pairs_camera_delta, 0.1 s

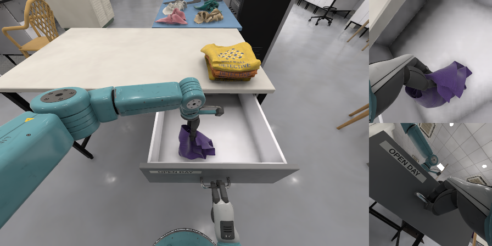R 98 209 447, 0 -37 93, 1 -93 -37, 0, tips 16 41 123, 21 54 125, 4 55 125. L 32 55 550, 0 91 41, -1 41 -91, 0, tips 13 -41 125, 21 -51 126, 2 -49 127. Base. Head 0 52. Camera 1169, 0 -62 -79

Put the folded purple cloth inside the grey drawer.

R: position x=+1 y=+2 z=-4 rotation rx=+0.1 ry=+0.0 rz=+0.1 thumb thumb_x=+3 thumb_y=+29 thumb_z=-15 index index_x=-2 index_y=-23 index_z=-12 middle middle_x=+1 middle_y=-10 middle_z=-5 | L: position x=+1 y=-3 z=+27 rotation rx=-5.0 ry=+0.0 rz=+0.0 thumb thumb_x=+6 thumb_y=-36 thumb_z=-19 index index_x=-2 index_y=+24 index_z=-12 middle middle_x=+3 middle_y=+15 middle_z=-9 | base forward=+0 left=+0 turn_left=+0.0 | head pan=-0.1 tilt=+0.0
